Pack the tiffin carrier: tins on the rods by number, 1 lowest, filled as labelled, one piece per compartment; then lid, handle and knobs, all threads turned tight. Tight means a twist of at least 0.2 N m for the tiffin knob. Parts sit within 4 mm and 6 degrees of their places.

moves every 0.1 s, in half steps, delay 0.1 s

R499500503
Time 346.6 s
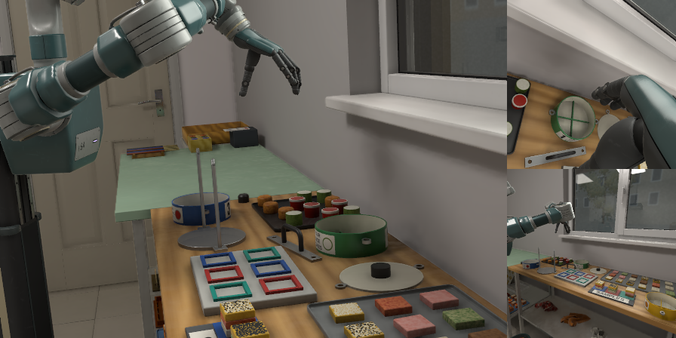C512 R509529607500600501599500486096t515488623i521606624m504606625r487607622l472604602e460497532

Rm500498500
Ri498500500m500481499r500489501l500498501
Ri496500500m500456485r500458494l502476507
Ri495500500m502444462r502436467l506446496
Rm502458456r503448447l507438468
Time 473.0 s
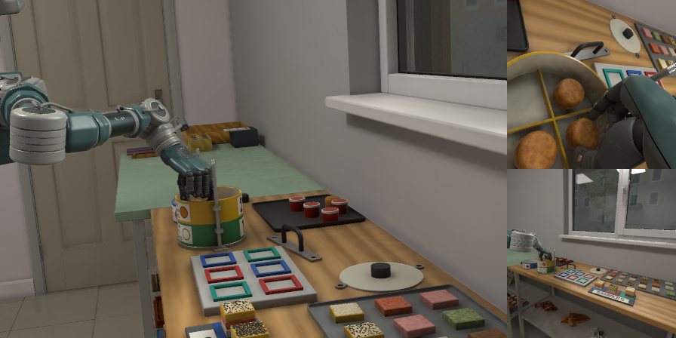C512 R465590600500600501587500450023t515520624i515574625m506543569r490541561l478540555e401538541

Rm500500504l501499503
Rt500498500m500500504r500500502l501499503
Rr500500502
Rr500500502
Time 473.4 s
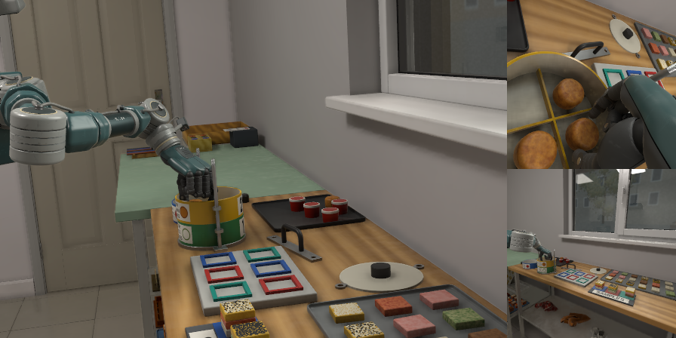C512 R465590600500600501587500450027t514518624i515576625m506543573r490541564l479539559e401539541

Rm500500501
Rr500499501
Rr500499501
R499496503
R499482503
R499462503
R505434507
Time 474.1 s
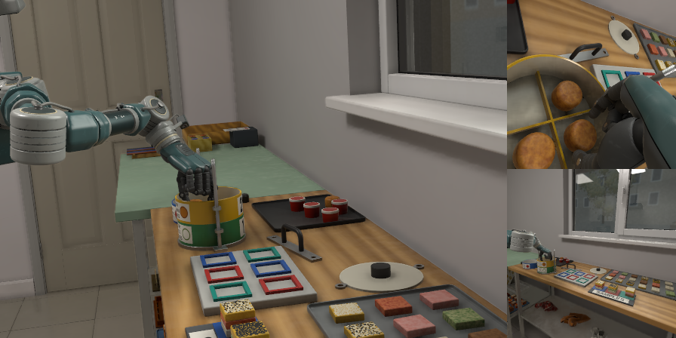C512 R465587601500600501587500450027t514517624i515576625m506543574r490540566l479539559e401538541

R513416512500498500500t500497500i500503500e522506509
R533418528500494500500
R557434546500492500500
R574468559500490500500
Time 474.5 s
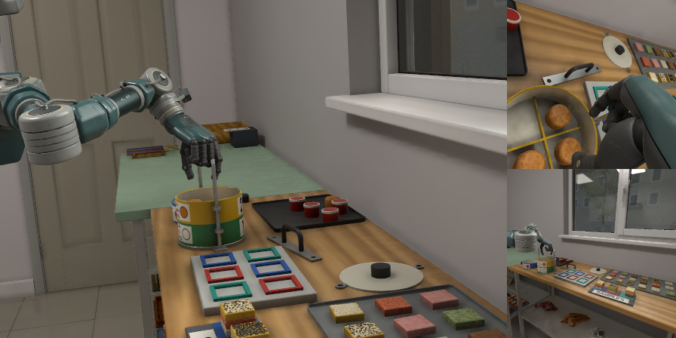C512 R472570606500600501588500453031t514515624i515579625m506543574r490540566l479539559e411537545

R582500564501490497500
R583522566501490497500
R582532564501488497500
R582536562503488497500
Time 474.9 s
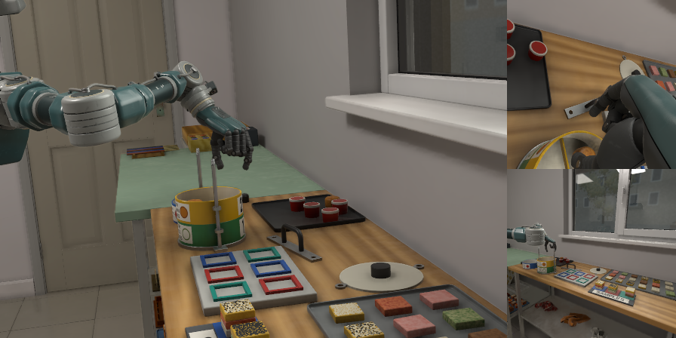C512 R487572618500600502591500459032t514515624i515579625m506543574r490540566l479539559e423533553

R582538562504490499500
R582538562502490499500
R582538562501488497500
R581536560503488497500
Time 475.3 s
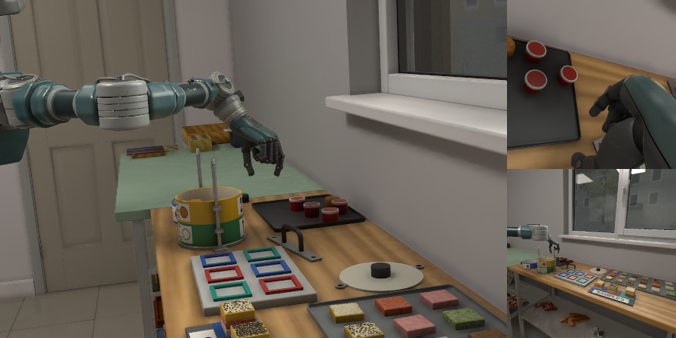C512 R507580633500600504595501468032t514515624i515579625m506543574r490540566l479539559e438528569

R581536560503488497500
R581536560503490497500
R581536560501490497500
R581536560501490497500
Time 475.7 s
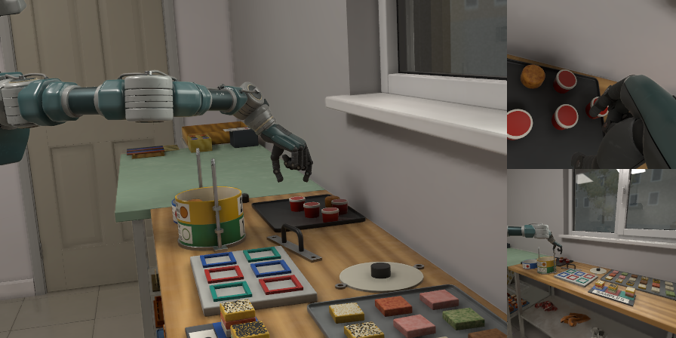C512 R523587645500600506597501474032t514515624i515579625m506543574r490540566l479539559e445528580

R581536560503488497500
R578534557503488497500e530500602
R569530552501490496500e523502606
R554518538501494496500
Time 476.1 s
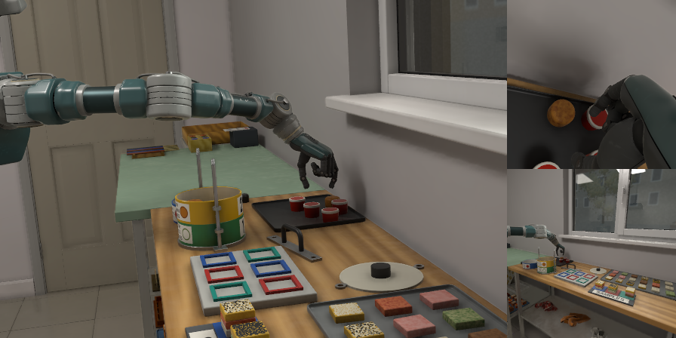C512 R540595658500600507598501483032t514515624i515579625m506543574r490540566l479539559e453529601

R534516524501496497500
R516508509
hold
hold
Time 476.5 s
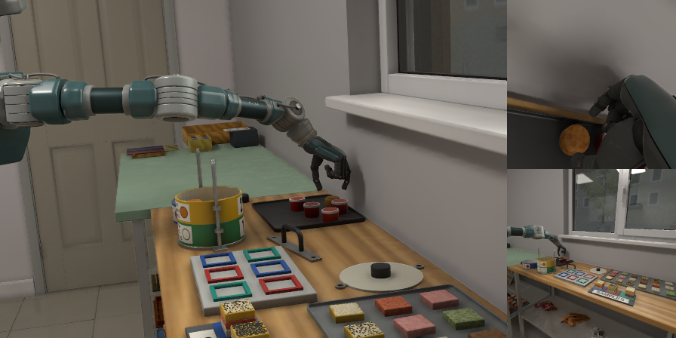C512 R547598663501600508599500485032t514515624i515579625m506543574r490540566l479539559e454532614

hold
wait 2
R495498498
hold
R495496498
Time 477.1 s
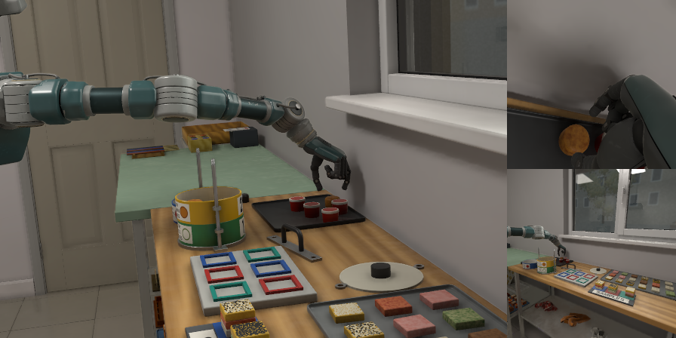C512 R546598663501600508599500485032t514515624i515579625m506543574r490540566l479539559e454532614

hold
hold
R496508499
R494518500t501503500i500498500
